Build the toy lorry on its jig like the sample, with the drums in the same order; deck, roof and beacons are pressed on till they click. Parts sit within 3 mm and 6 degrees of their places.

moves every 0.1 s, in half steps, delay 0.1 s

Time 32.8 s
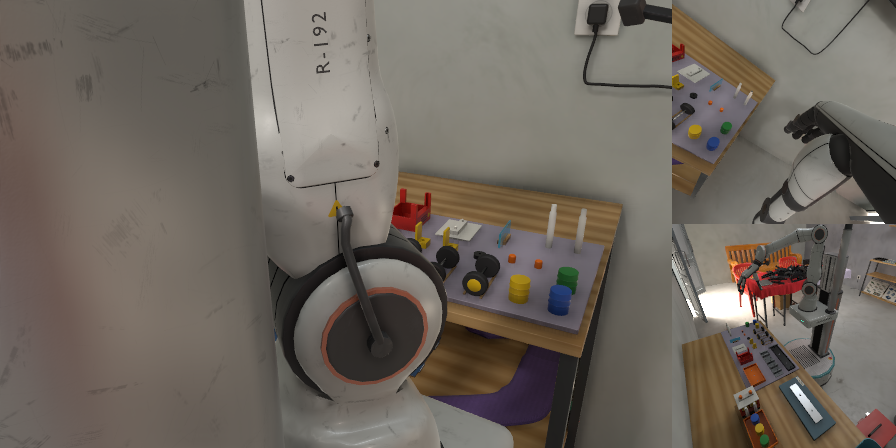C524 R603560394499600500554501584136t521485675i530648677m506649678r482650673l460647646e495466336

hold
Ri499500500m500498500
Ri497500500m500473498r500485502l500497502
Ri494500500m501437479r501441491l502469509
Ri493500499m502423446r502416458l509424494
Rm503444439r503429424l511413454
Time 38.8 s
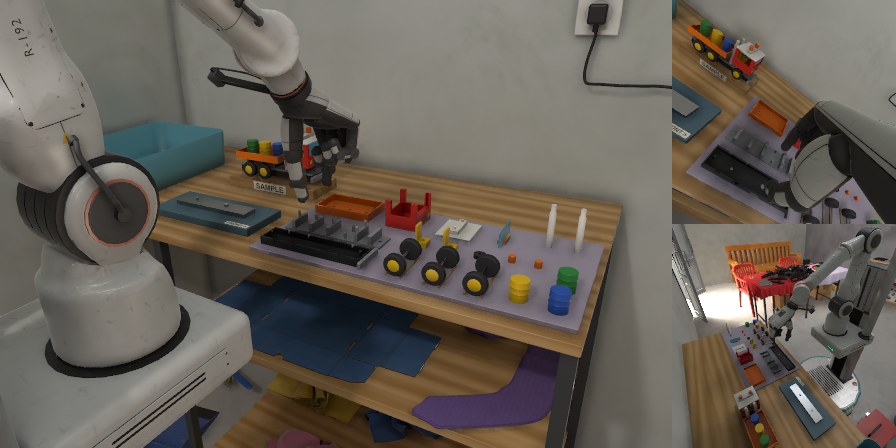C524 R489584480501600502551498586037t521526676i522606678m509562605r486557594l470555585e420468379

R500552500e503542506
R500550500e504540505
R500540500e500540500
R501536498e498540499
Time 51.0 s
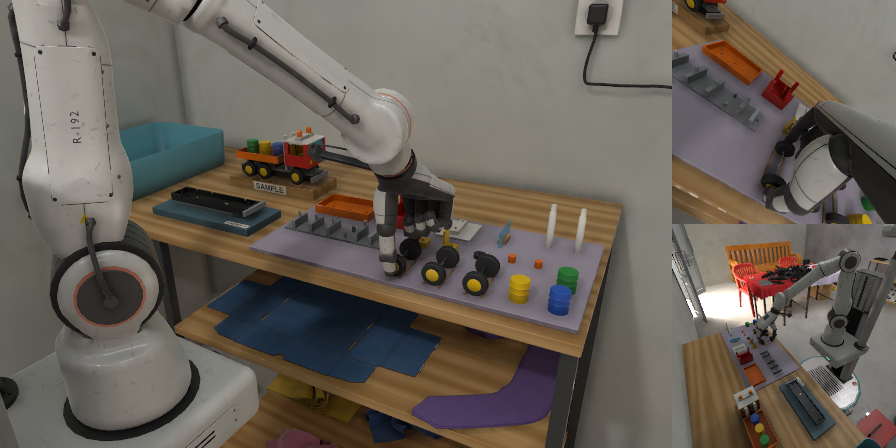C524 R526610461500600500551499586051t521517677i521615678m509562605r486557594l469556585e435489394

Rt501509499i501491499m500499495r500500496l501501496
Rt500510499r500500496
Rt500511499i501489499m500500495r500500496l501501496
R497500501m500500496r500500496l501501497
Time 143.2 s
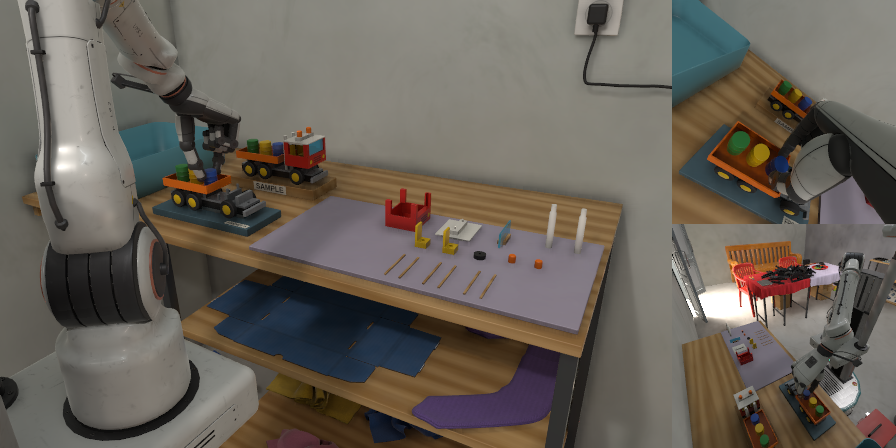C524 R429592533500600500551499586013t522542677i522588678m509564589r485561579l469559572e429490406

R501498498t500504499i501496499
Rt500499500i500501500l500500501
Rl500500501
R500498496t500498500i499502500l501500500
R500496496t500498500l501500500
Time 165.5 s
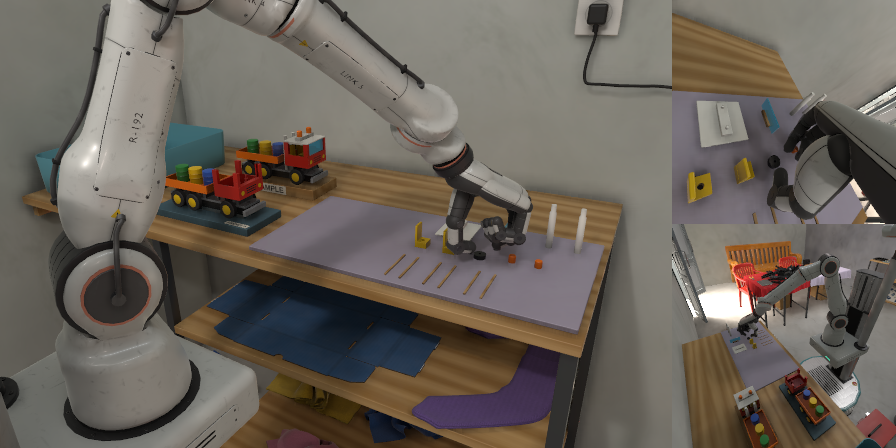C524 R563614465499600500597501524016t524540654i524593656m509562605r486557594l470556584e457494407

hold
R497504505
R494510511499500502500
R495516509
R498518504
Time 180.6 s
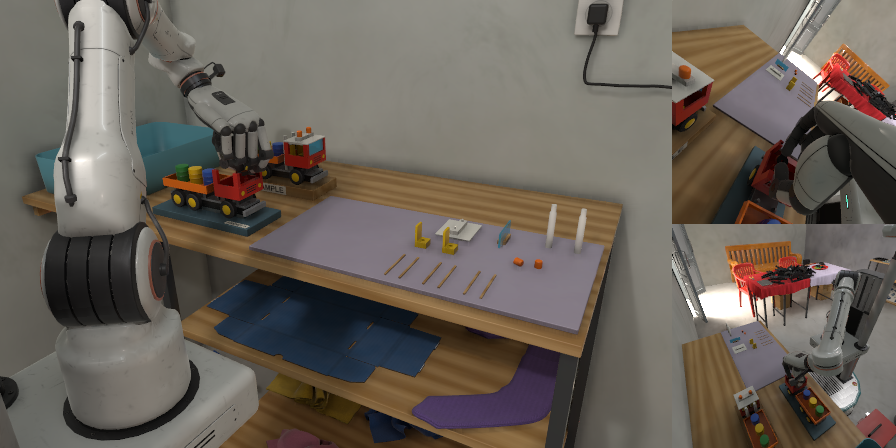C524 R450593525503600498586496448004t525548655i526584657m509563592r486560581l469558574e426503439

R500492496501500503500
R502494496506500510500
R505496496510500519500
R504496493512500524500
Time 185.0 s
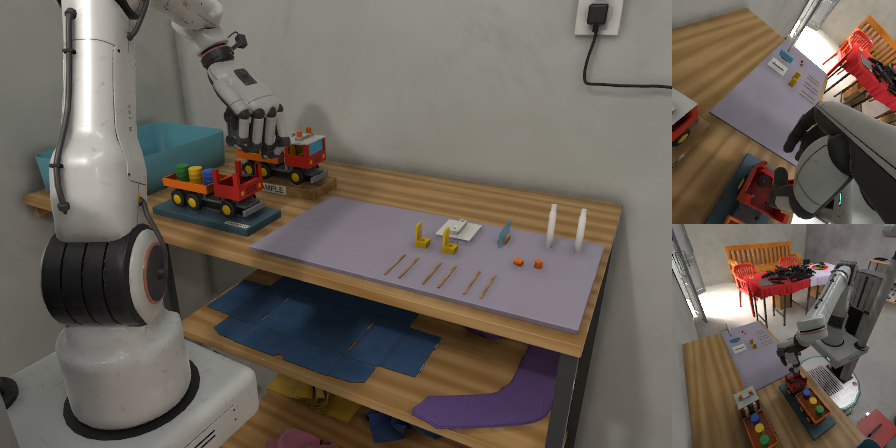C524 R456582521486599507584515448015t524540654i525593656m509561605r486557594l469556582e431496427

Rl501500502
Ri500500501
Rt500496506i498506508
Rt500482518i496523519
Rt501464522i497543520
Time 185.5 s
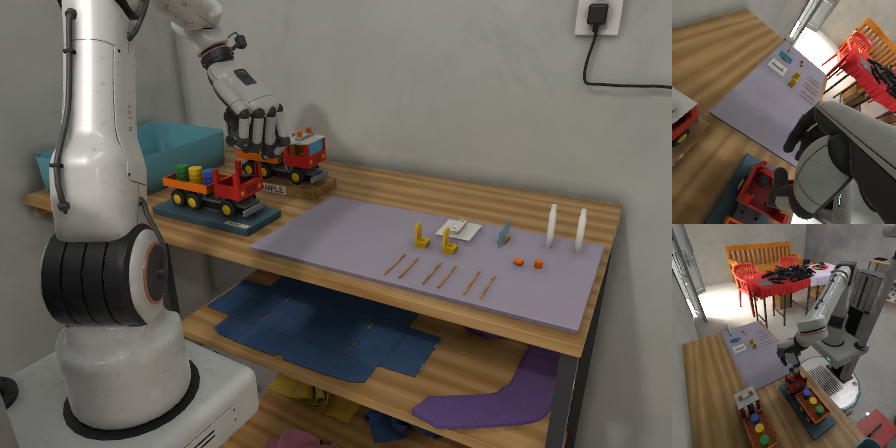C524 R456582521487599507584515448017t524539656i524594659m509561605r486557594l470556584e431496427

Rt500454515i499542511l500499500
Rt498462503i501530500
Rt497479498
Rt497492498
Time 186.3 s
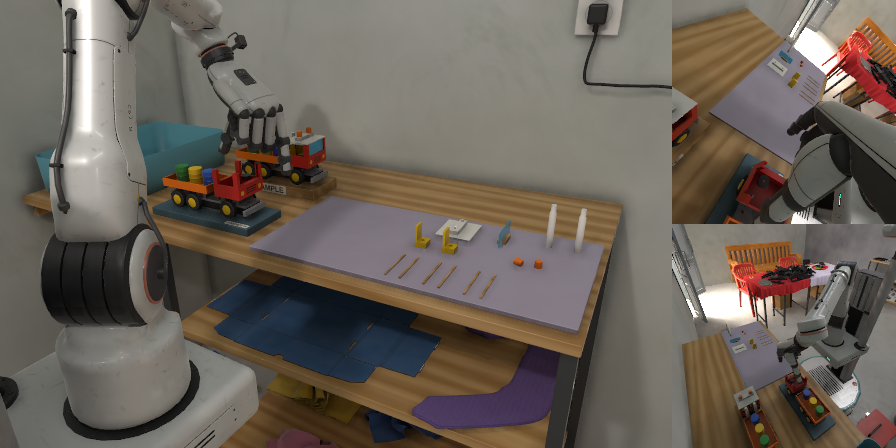C524 R456582521487599507584515448099t521484675i521648676m509561606r486557594l470555584e431496427

R548488473499502497500t500508502i500486502
R567498463497502496500t500511501i500484501
R580508456496502495500t500512501i500488500
R585514454497502494500t500510500i500489500
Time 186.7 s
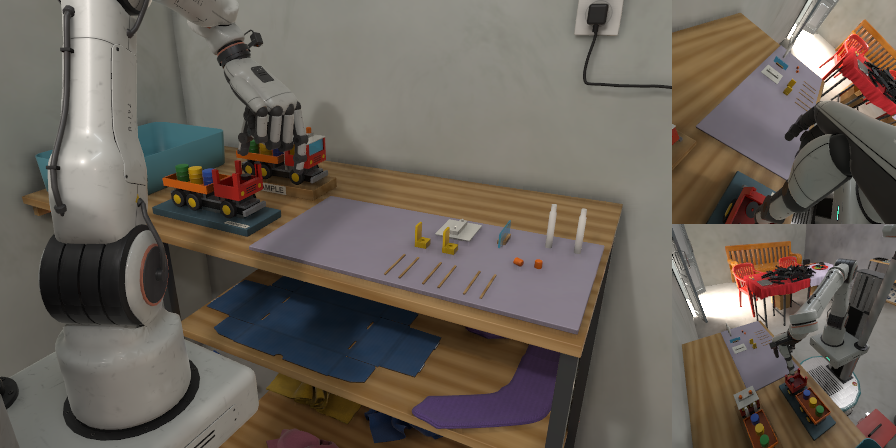C524 R468581515488599506584513447081t522494677i522631678m509561606r486557594l470555584e433495423

R587516455497502492500t500510500i500488500
R589518452496504491500t500510500i500488500
R587516451496504491500t500510500i500489500
R586516453496504491500t500510500i500488500
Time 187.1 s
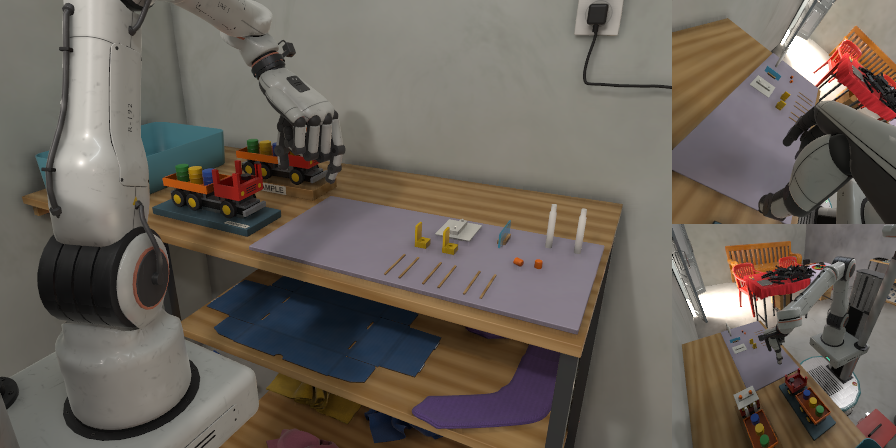C524 R487585505493600503584508446061t522507677i522617678m509561606r486557594l470555584e437494419

R589516452494504490500t500509500i500488500
R588518454493502492500t500509500i500488500
R587518455495502493500t500509500i500488500
R588516454496504491500t500510500i500488500
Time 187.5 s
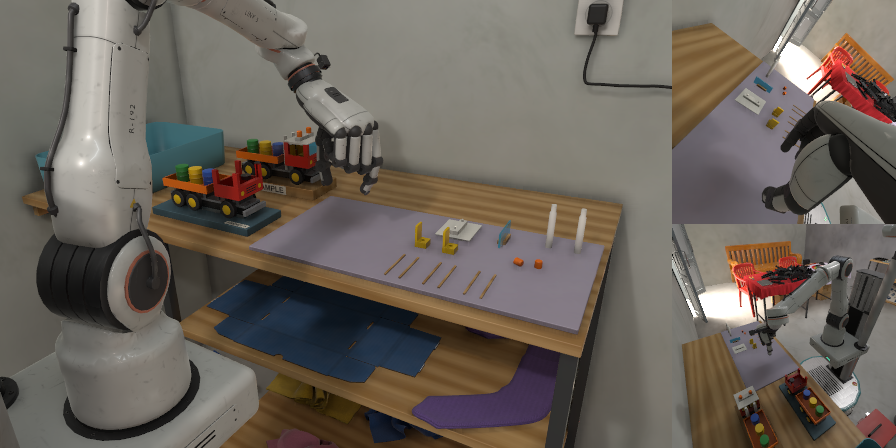C524 R507589495497600499583502444043t522518677i522602678m509561606r486557594l470555584e440493417

R586516453496504491500t500511500i500487500
R585518454496504491500t500512500i501488500
R579522458496502491500t500512500i500494500
R566526465t500513500i500496500
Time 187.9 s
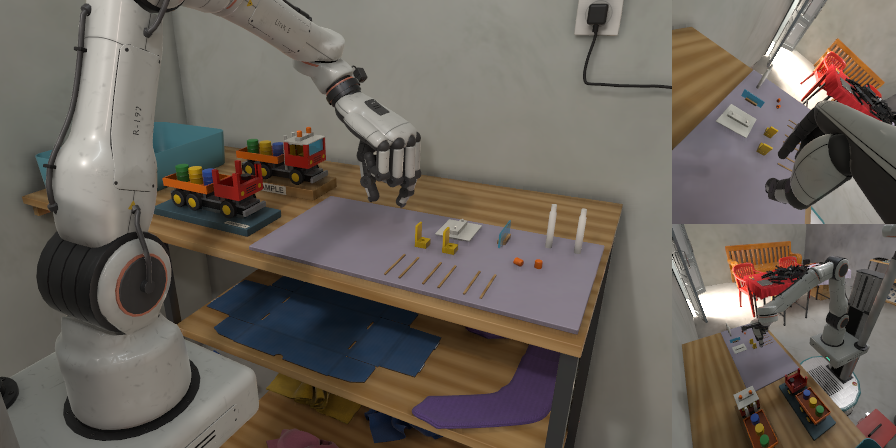C524 R526593485502600497581496442021t522532677i522587679m509561606r486557594l470555584e445494418

R543528478498502495500t500513500
R522526489t500502499i500497499
R506516497t500504498i501495498m500500498r500501498l501500499
Rt499503500i500500499m499500500r500501500l501500500
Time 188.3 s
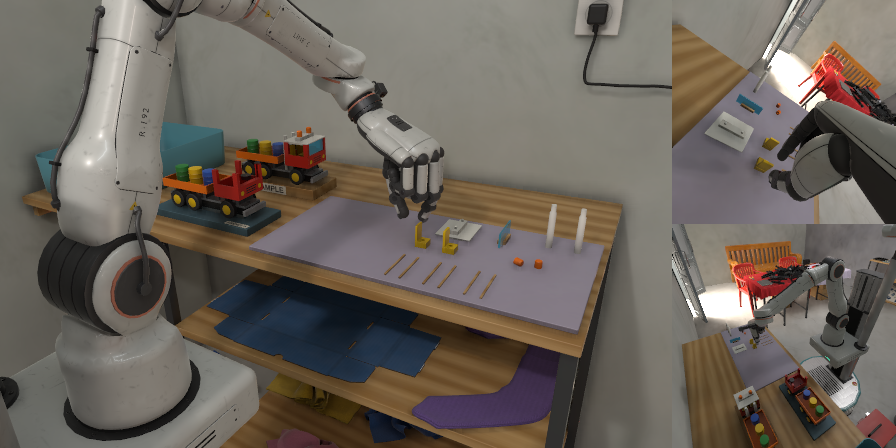C524 R534599481504600495581494441009t522543677i522584678m509561606r486557594l470555584e449496419

R498498499t500504500i500502500
Rt499503500i499503501r500500501l500500501
Rt500501499i500500501
Rt500504499i500496499m500500496r500500497l500501498
Rt501505499i501494498m501499495r500500496l501500496
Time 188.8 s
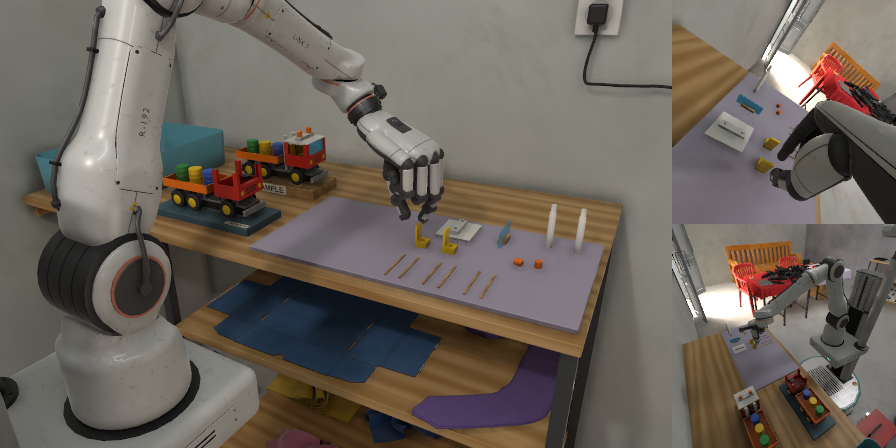C524 R534599481505600495581493441005t521547676i522584678m508562606r486557594l470555584e449496420

Rr500500496l501501496
R498500499i500499500m500500495r500500496l501501496
Rt500501500m500500495r500500496l501501496
Rr500500496l500501497
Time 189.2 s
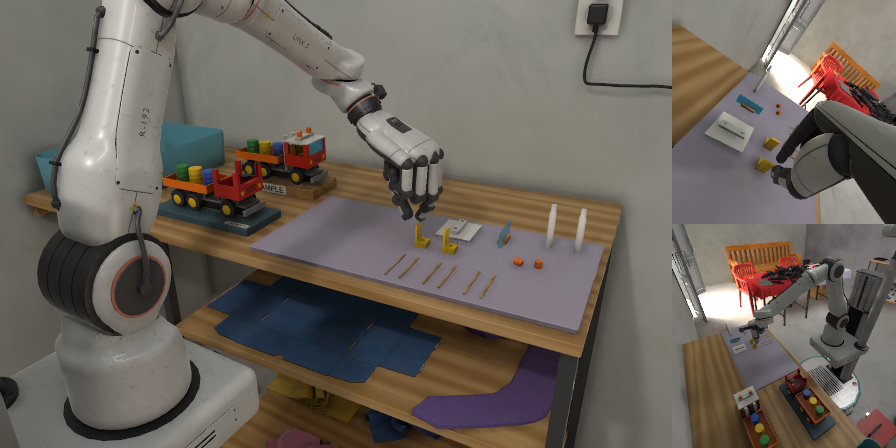C524 R534599481505600495581493441000t522552675i523578676m509561600r486557589l470556580e449496420

Rt499497502i499507502m500502505r500498504l501498504
R503500499r500499505l500498505
R506504501i499505501
R510510503t500499500m500500503r500500502l500500502
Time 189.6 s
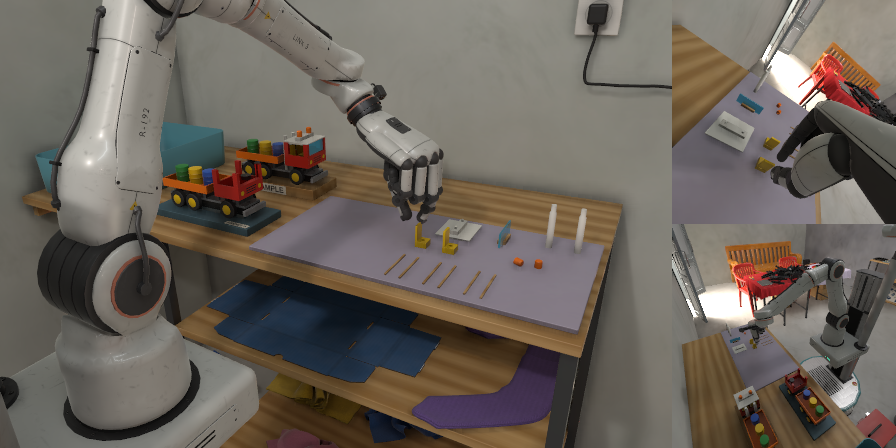C524 R534599481505600495581493441003t521549677i523583678m509563602r486556590l470555581e449496420

R507518504r499501502l500500502
R504522502
R501516498m500499501r500501502
R501510498503500499500t500506500i500496500
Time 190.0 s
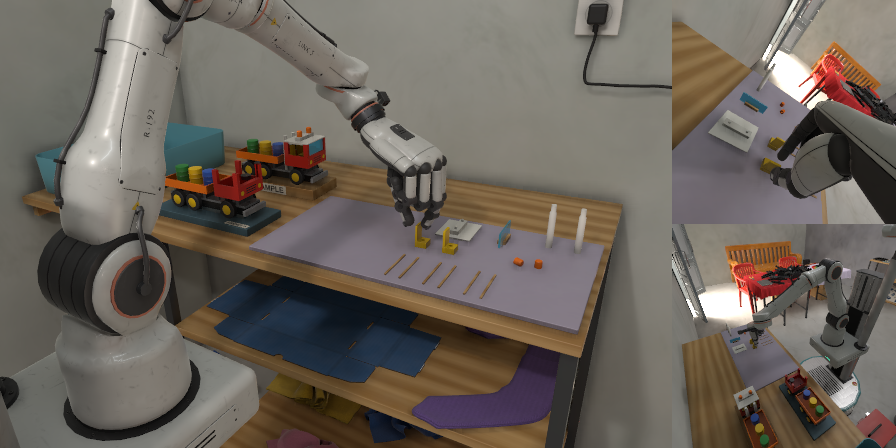C524 R536603482505600495581493441004t521548677i522584678m509563604r486557593l470555584e451497422

hold
R499502497i500496500
Rt500505500i501495500
Rt500505500
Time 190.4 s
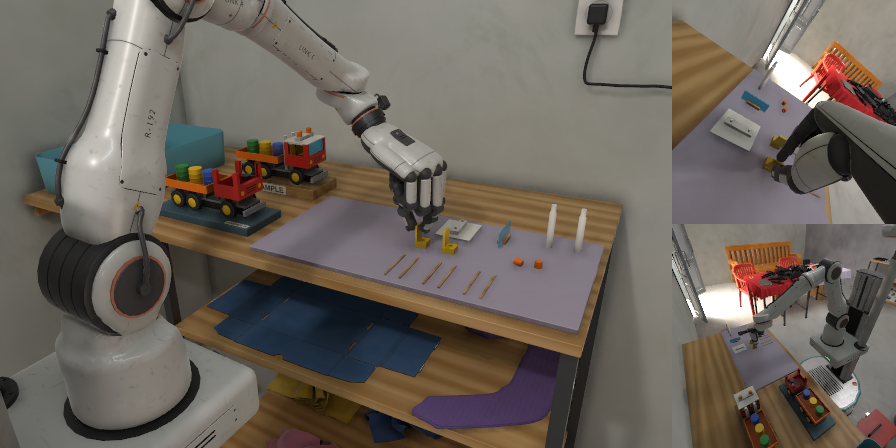C524 R536605482505600496581494441000t521554677i523581678m509562605r486557594l470555584e451497422

Rt500505500i501495500
Rt500504498i500497498r500500499
Rt501509496i501491496m500500496r499500496l500501497
Rt501514494i502486494m500499495l501501496
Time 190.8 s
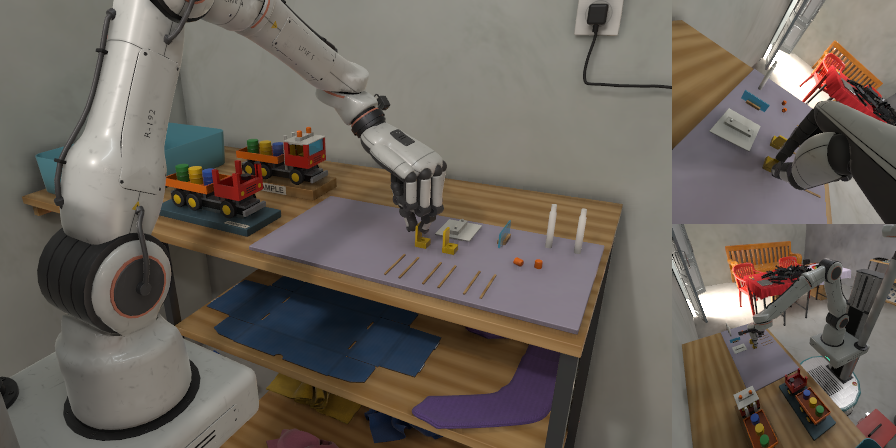C524 R536605482505600496581494441000t521556677i523578679m509562605r486557594l470555584e451497422

R498492499t501514495r500500496
R498482499m500500495r500500496l501501496
R486480506m500500495r500500496
R467488516r500501496l501501497
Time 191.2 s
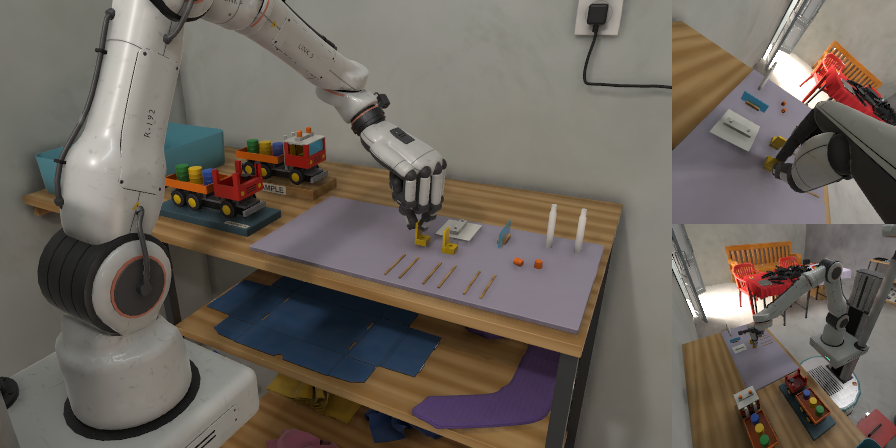C524 R536603482505600496581494441000t521557676i523578678m509561600r486557589l470556580e451497422

R445494532m500500496r500501496l500501497
R426498542m500500496r500501496l500501497
R413500549
R407500553t502513495m500500496r500501497l500501497
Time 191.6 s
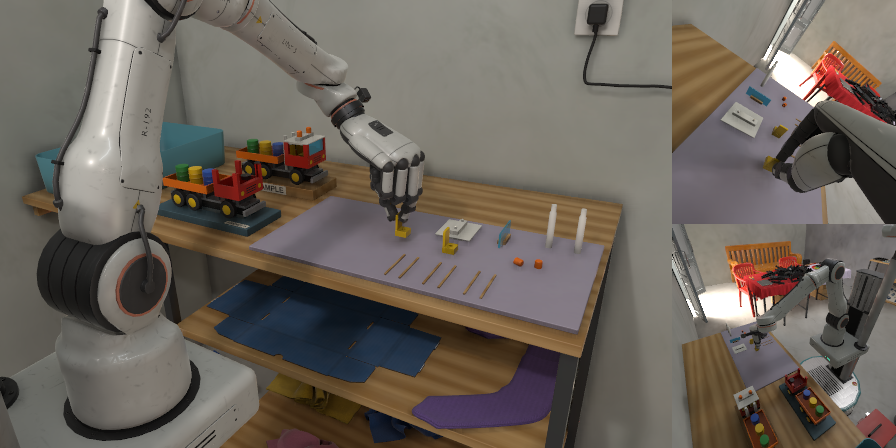C524 R524602489506600496581493441000t521557676i523578678m509562594r486558584l470558575e447496423

R407496553499500502500
R405492552m500501497r499502498l500501498
R408486546
R408478542m500502499r499502499
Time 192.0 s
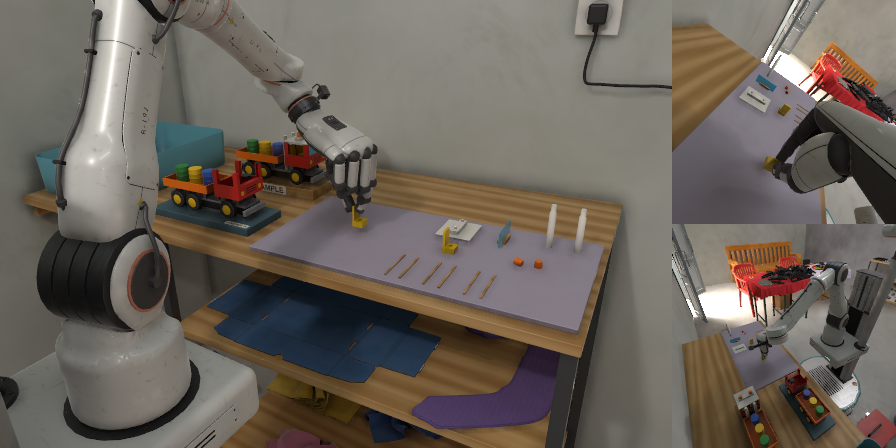C524 R504601500506600495581492441000t522557676i523577678m510562590r486559581l469559573e442498428

R404468540
R404460536
R407454530
R410448525
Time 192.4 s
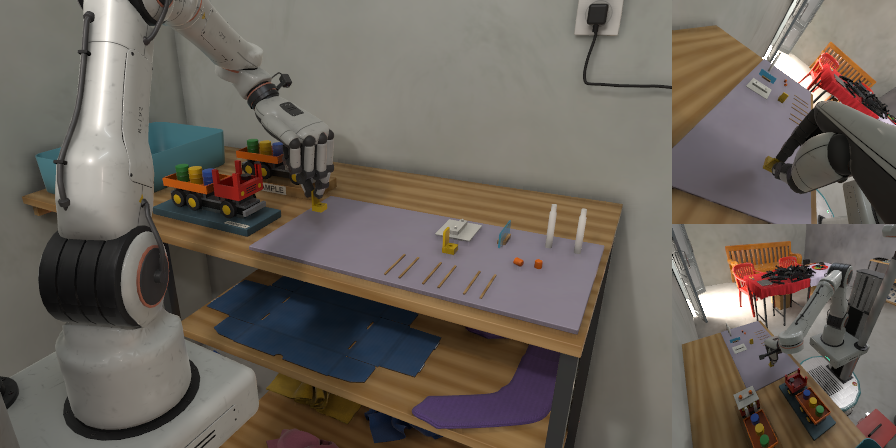C524 R484595509507600495581492441000t522557676i523577678m510564589r485560580l469559572e436498431

R412444521
R412442521
R413444520499500502500
R412448521
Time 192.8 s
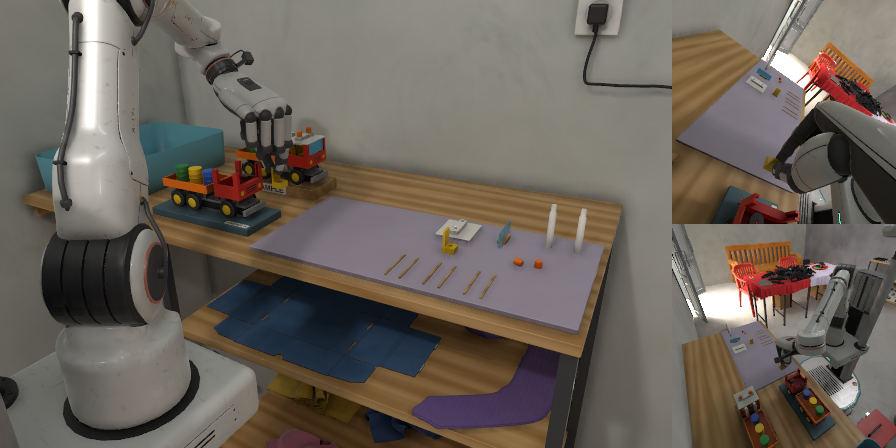C524 R464583515507600496581492441000t522557676i523577678m510564589r485560580l469559572e430499432

R412458521
R415472521
R428494516
R449520511
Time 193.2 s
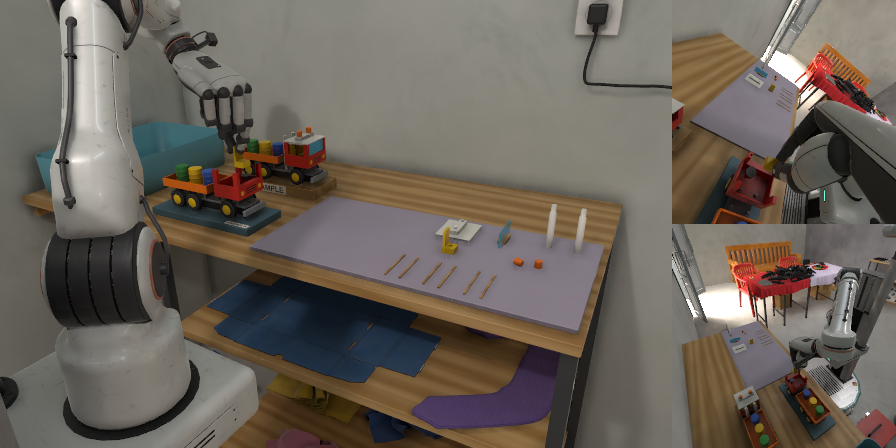C524 R445574520507600495581492441000t522557676i523577678m510564589r485560580l469559572e424501436

R469534507
R487534502
R496524498
R501510498
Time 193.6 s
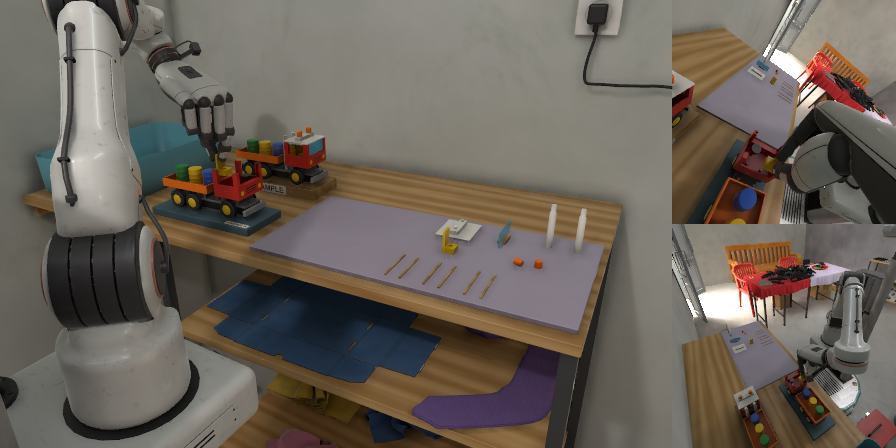C524 R437580522507600495581492441000t522557676i523577678m510564589r485560580l469559572e422503439

hold
hold
hold
hold
hold
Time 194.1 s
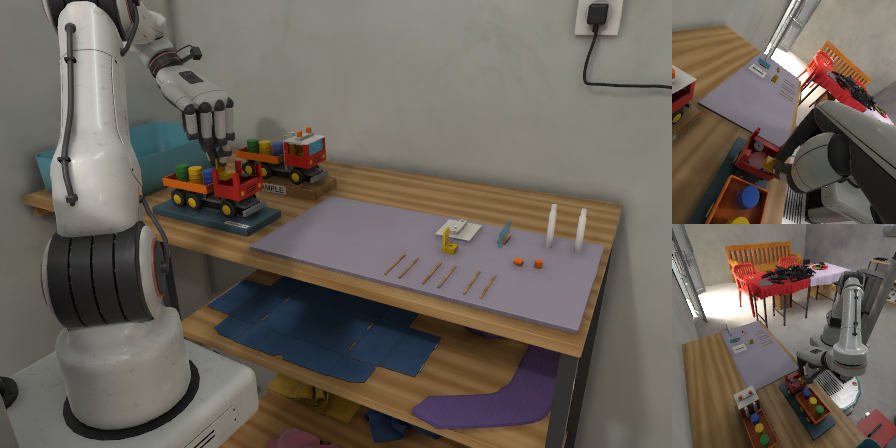C524 R437582522506600495581492441000t522557676i523577678m510564589r485560580l469559572e422503439

R502498496
hold
R502498496
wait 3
R501500498
R501504498501502498500
R501508498
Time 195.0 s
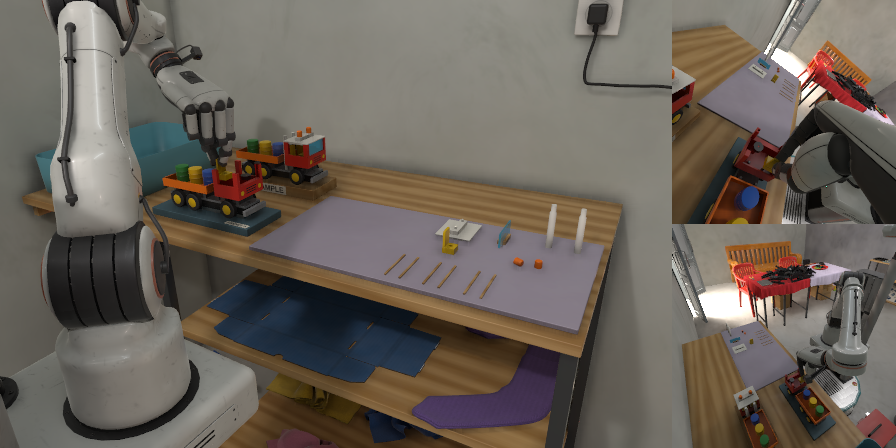C524 R437582522506600495581492441000t522557676i523577678m510564589r485560580l469559572e422503439

R501508498
R501508498
R501510498
R500510496
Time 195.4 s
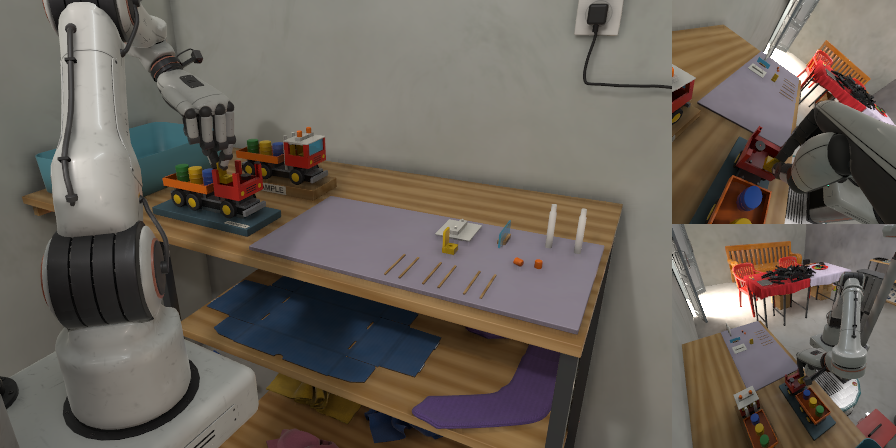C524 R437584522507600495580492441000t522557676i523577678m510564589r485560580l469559572e422504440

R502510496
R501508498502500501500
R501508498
R499508497
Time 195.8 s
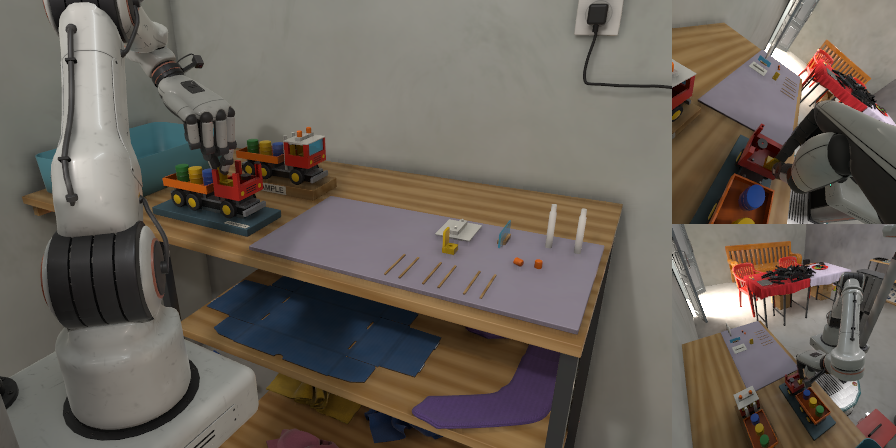C524 R437587522507600496580492441000t522557676i523577678m510564589r485560580l469559572e422504440

R501506498
R501504498500498500500
R499504497500496500500
R499506497500496500500
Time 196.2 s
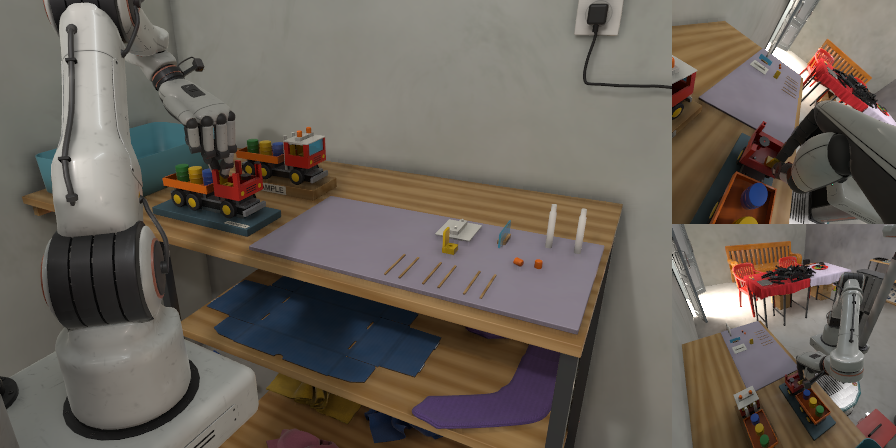C524 R437588522506600496580492441000t522557676i523577678m510564589r485560580l469559572e421504440

R499504497500496500500
R501504498
hold
R502502496
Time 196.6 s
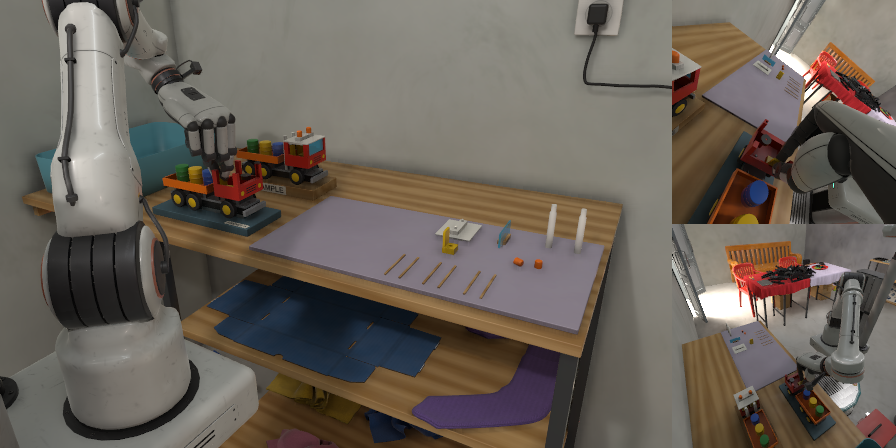C524 R437590522507600496582492443000t522557676i523577678m510564589r485560580l469559572e421504440

hold
R501498498
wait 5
R500498496t502512497i502488496r500501499
R500496496t501505498i501494498
Rt500500499i500501500r500499500
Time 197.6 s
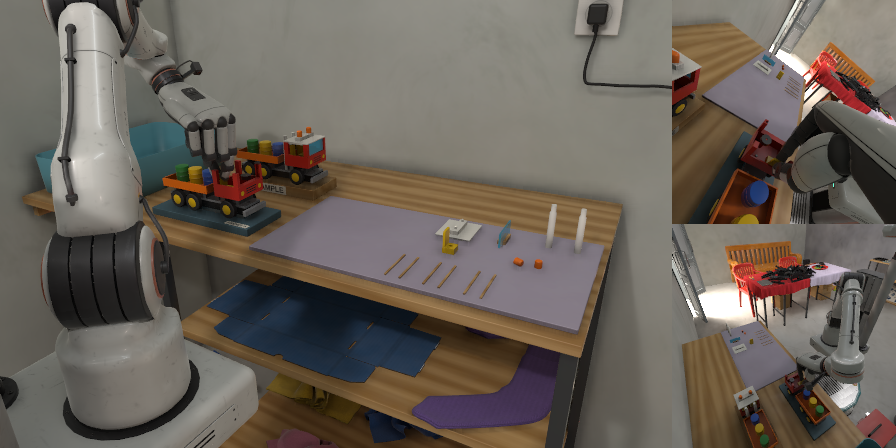C524 R437590522507600496582492443000t522557676i523577678m510564589r485561580l469559572e421504440

Rt500499500i500501500r500499500
Rt500499500i500502500
R501494498t500498500i500502500
R501484498i499503500
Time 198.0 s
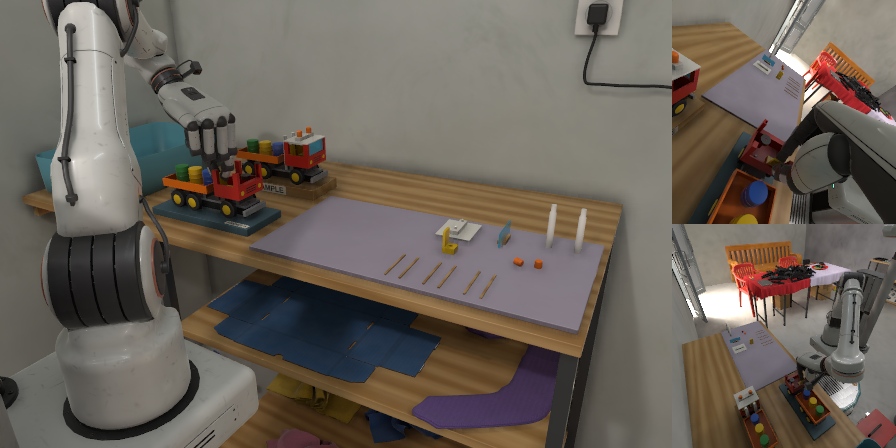C524 R437590522507600496582492443000t521554676i523579678m510564589r486560580l469559572e421504440

R505474496t500498500
R522466489t500496500i499503500m500497504r500499505l501498505
R544464480m500499505l500498505
R570474467i499503500m499498510r500496506l501497505
